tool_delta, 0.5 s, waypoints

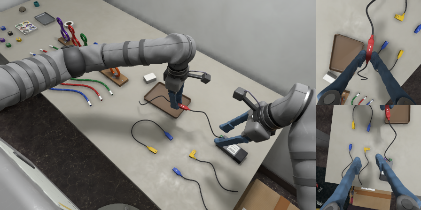R 207 578 310, -40 89 20, 45 0 89, 40. L 74 637 477, 5 100 -3, -45 0 -89, 13. Camera 1525, 0 81 59, 100 -1 0

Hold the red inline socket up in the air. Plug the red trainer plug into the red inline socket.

R500499500500499500500 L423416568502501500487
